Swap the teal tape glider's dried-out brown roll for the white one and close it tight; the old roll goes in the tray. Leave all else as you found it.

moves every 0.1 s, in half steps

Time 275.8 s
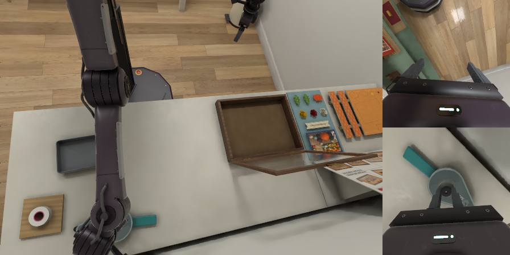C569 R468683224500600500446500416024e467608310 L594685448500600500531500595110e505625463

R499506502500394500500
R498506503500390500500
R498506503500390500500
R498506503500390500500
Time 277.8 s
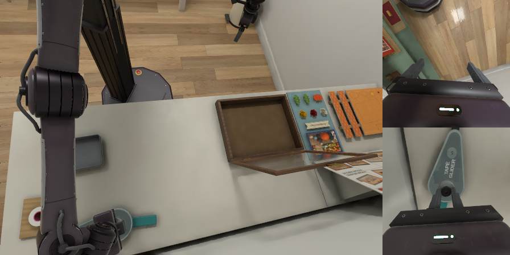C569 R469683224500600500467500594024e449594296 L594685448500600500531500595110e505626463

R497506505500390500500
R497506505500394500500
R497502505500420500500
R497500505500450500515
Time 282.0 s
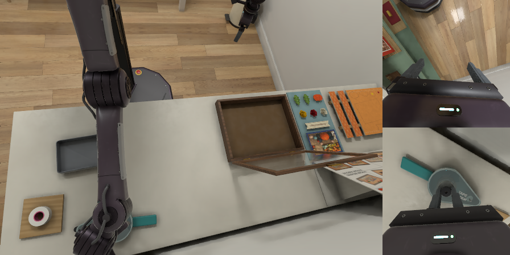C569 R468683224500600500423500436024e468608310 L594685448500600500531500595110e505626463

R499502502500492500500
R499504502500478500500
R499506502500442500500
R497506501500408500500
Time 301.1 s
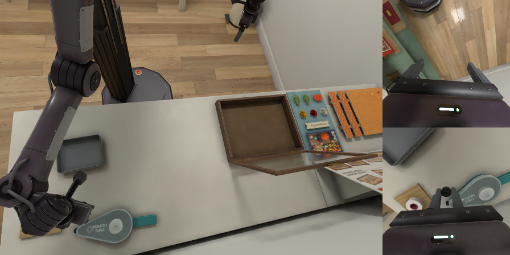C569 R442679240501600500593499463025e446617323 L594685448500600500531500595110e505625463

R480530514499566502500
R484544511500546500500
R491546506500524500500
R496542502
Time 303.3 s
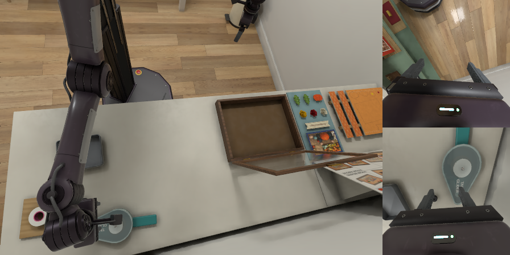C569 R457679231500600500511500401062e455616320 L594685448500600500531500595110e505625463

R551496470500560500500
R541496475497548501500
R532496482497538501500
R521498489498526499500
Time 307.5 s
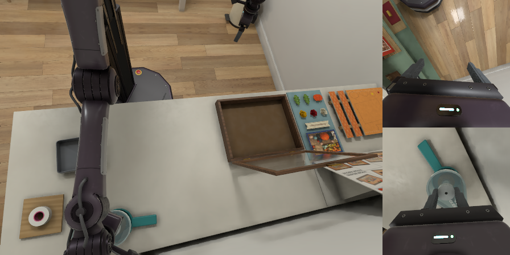C569 R469673223500600500465500406040e460612313 L594685448500600500531500595110e505626463

hold
R500498516
R502498532
R505498557500502500500
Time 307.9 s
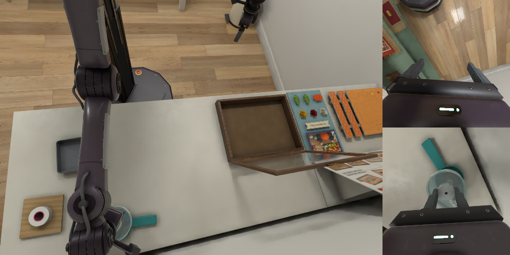C569 R469673228500600500465500406040e460614317 L594685448500600500531500595110e505626463

R508496580
R509498594500502500500
R508500598
R509506594502502501500
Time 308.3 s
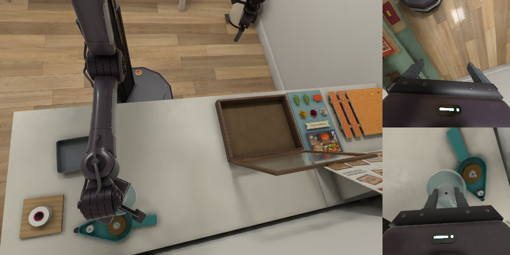C569 R472673248500600499464499407040e460623336 L594685448500600500531500595110e505626463

R509516582502502501500
R504538556
R501556529
R503554511
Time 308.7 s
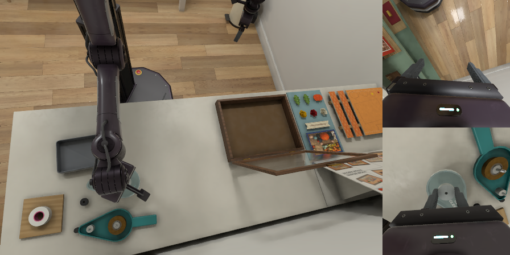C569 R473683258500600500463500407040e459626347 L594685448500600500531500595110e505626463

R500542504
R496528502
R497516501498502499517
R499506502
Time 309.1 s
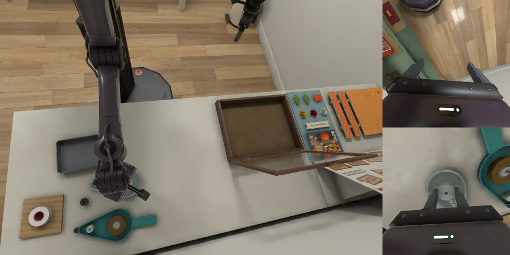C569 R473689258500600500462500407040e459626347 L594685448500600500531500595110e505626463

R501502503500500500500
hold
hold
hold
R497484501500500500516
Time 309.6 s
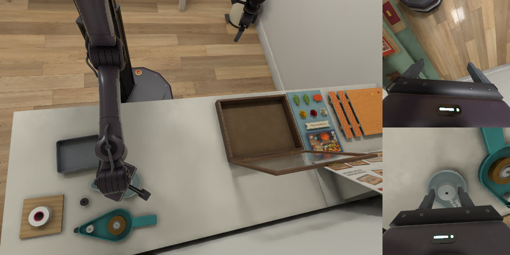C569 R473689258500600500463500407057e459626347 L594685448500600500531500595110e505626463

R497468498500502500500
R497456486500510500500
R495452469498518499500
R493464454498526496500
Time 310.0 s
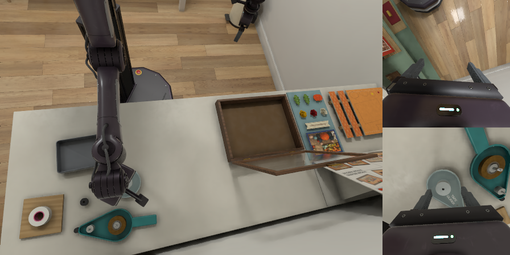C569 R472681254500600499456500410073e459625344 L594685448500600500531500595110e505626463

R492482444495532492500
R492494439495534490500
R492496439492536490500
R492496439491534492500
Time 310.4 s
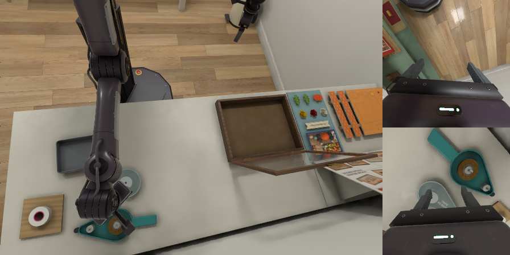C569 R471679241506600495434500425073e463623334 L594685448500600500531500595110e505626463

R491496441489532491500e508484460
R493496446489530491500e505486468
R494496452489528491500
R495496462490522494500
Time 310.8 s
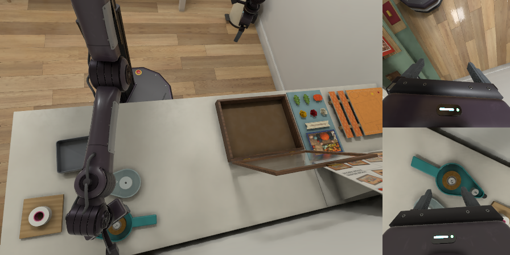C569 R469679228511598486418501442073e465619327 L594685448500600500531500595110e505626463

R496496472491516495500
R497498482495512497500
R497498489496506500500
R498496496497502501500
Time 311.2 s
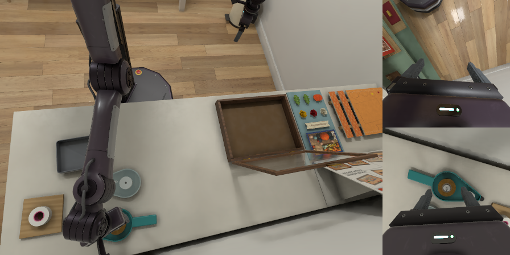C569 R469678223511597480413500450073e466618324 L594685448500600500531500595110e505626463

hold
hold
hold
hold
R498508503
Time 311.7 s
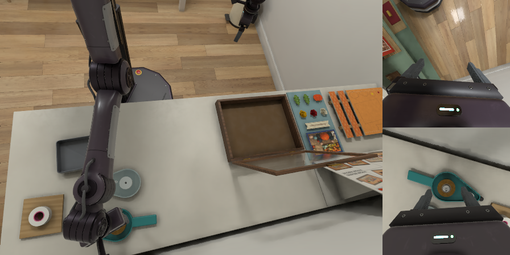C569 R469678223511597480413500450073e466618324 L594685448500600500531500595110e505626463

R498520503
R499534502
R499542502
R501540503
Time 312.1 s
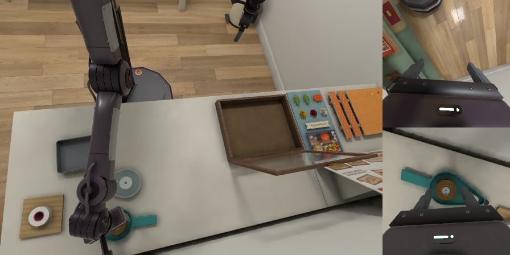C569 R469687223511597480413500450073e466617323 L594685448500600500531500595110e505626463

R501530503
R499518502
R499508502
hold
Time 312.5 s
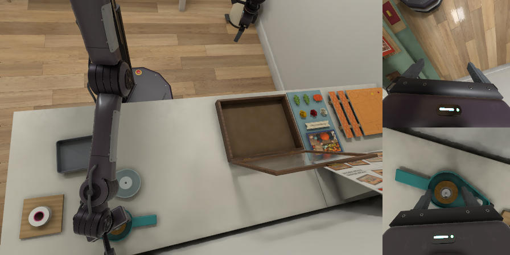C569 R469691223511597480413500450073e466617322 L594685448500600500531500595110e505626463

hold
R499498502500500500460
R498498503500500500460
R499498502500500500460
hold
R499498502500500500460
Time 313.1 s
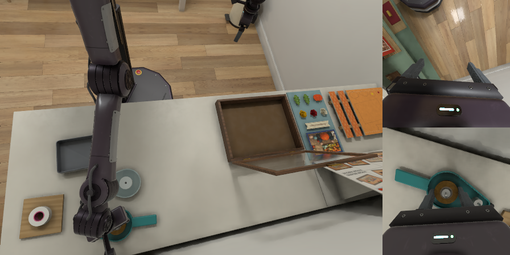C569 R469691223511597480413500450057e466617322 L594685448500600500531500595110e505626463

R498498503500500500490
R498498503500500500490
R499498502500500500490
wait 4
R500484504
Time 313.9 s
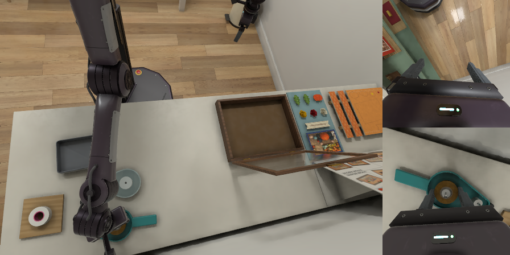C569 R469691223511597481413500450056e466617322 L594685448500600500531500595110e505626463

R500466504
R498444503
R494430506
R484442523500494500500
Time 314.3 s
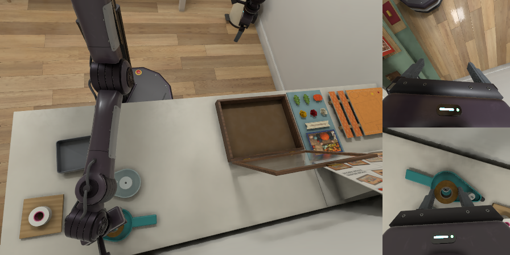C569 R468679224511597480414499450056e466618324 L594685448500600500531500595110e505626463

R471466541500486500500
R454484561501480498500
R443494578501476498500
R437500586500472500500
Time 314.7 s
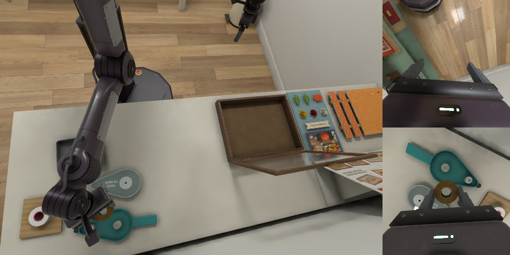C569 R458676238515597482423500436056e466622335 L594685448500600500531500595110e505626463

R437500586500472500500
R437500586502472501500
R437500586502472501500
R437500586500472500500
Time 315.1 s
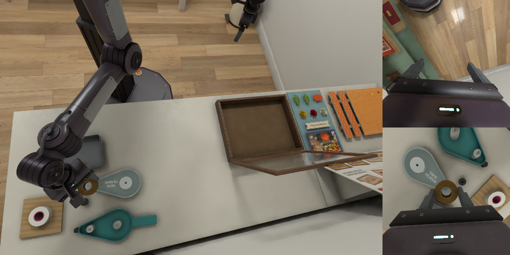C569 R444676257517597486438499421056e470625346 L594685448500600500531500595110e505626463

R437500586500472500500
R438498584500472500500e525496508
R441498581501472498500
R447500573503476499500
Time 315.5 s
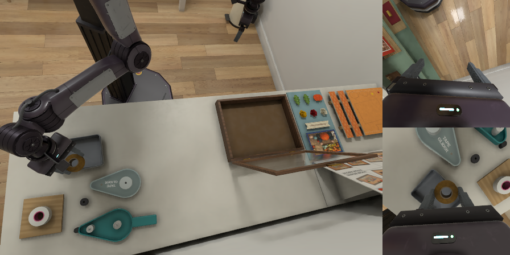C569 R430676275521597490456500410056e476624349 L594685448500600500531500595110e505626463

R454504561502480501500
R467518543500486500500
R479528527500492500500
R490528513
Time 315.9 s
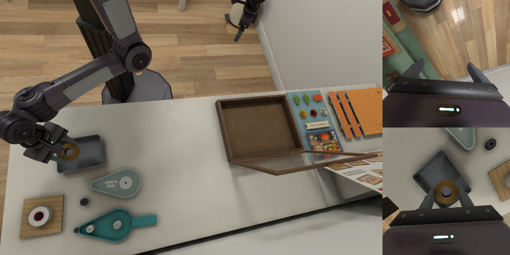C569 R424681283521597492465500406056e476624349 L594685448500600500531500595110e505626463

R495520504
R499510502
hold
hold
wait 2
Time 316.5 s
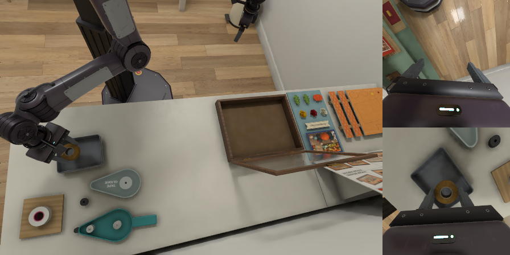C569 R424683283521597492465500406056e475624350 L594685448500600500531500595110e505626463

hold
hold
R498500499
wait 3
R498508499
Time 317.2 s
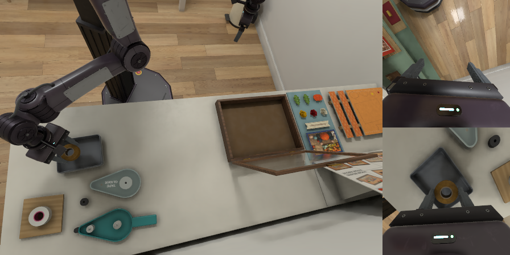C569 R424683283521597492465500406056e475624350 L594685448500600500531500595110e505626463

R498520499
R500528500
R499530502
R499524502
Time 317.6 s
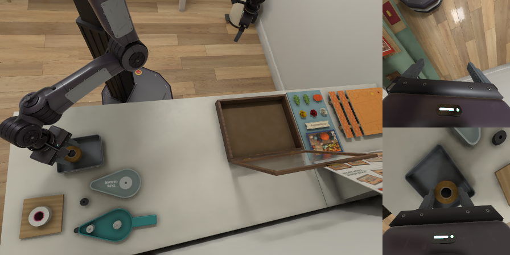C569 R424689282521597492465500406056e473625351 L594685448500600500531500595110e505626463

R499516502500500500514
R499508502500500500513
hold
hold
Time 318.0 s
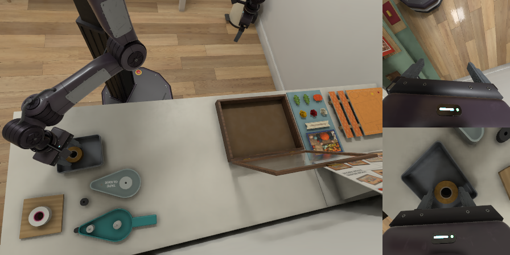C569 R424691282521597492465500406069e472625351 L594685448500600500531500595110e505626463

hold
hold
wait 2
R499486502
R498468499500500500507
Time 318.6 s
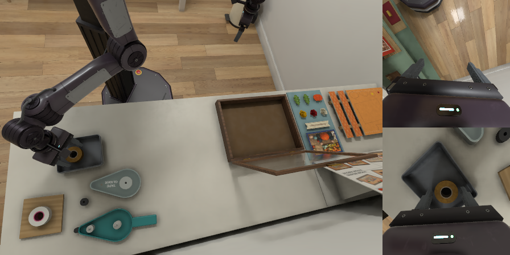C569 R424690282521597492465500406069e473625351 L594685448500600500531500595110e505626463

R494450487500504500500
R490442470500512500500
R481456446500522500500
R475476426500528500500
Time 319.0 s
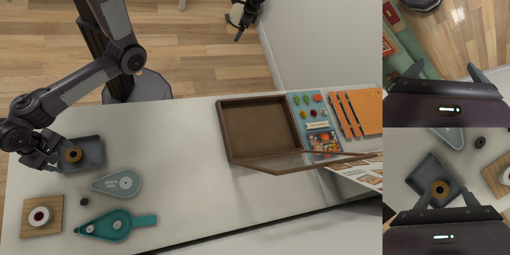C569 R422680275520598490456500410076e471624346 L594685448500600500531500595110e505626463

R472490415499532497500
R471496412498534499500
R471498412500536500500
R472498415500536500500
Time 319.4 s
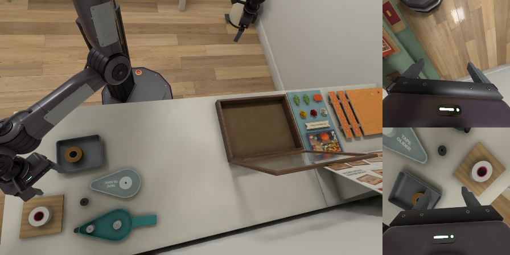C569 R416679256518597486435501424076e460623336 L594685448500600500531500595110e505626463

R473498418499532502500
R472498422499530502500
R474498431497528501500
R480498441497524501500e467478461
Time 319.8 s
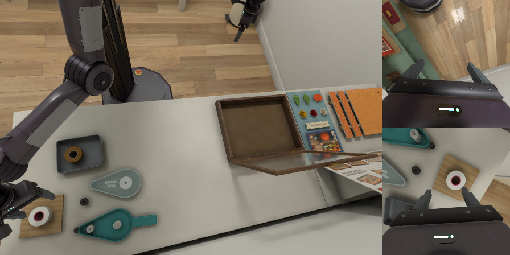C569 R410679238514597482419501442076e452618324 L594685448500600500531500595110e505626463

R485506458499518502500
R489516472499512502500
R494518487498506499500
R498514496
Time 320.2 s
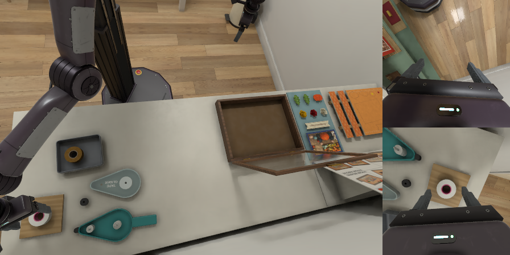C569 R408682231511598481413500450076e447615319 L594685448500600500531500595110e505626463

R499508502
hold
hold
hold
hold
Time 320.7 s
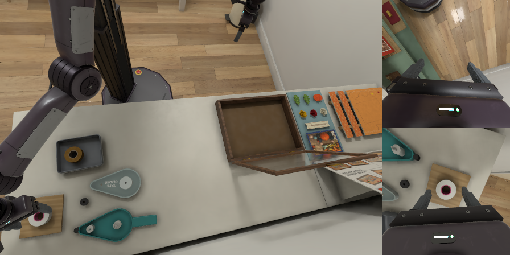C569 R408683231512597481413500450076e447615319 L594685448500600500531500595110e505626463

R501508503
R500518504
R500524504
R501526503
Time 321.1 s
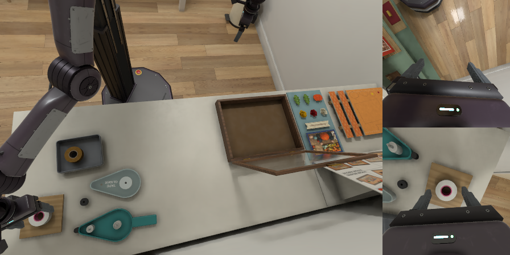C569 R408687231512597481413500450076e446614318 L594685448500600500531500595110e505626463

R499520502
R499510502
hold
hold
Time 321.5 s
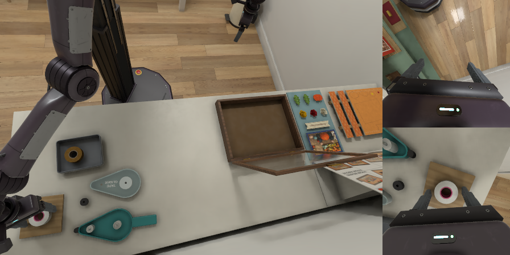C569 R408690231512597480413500450076e446614318 L594685448500600500531500595110e505626463

R498498503500500500460
R499500502500500500460
R499500502500500500460
R499498502500500500460
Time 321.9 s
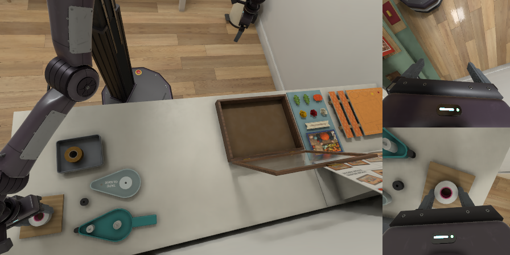C569 R408690231511597481413500450057e445614318 L594685448500600500531500595110e505626463

R499498502500500500460
R501498503500500500490
R500498504500500500490
R498498503500500500490
R499498502
hold
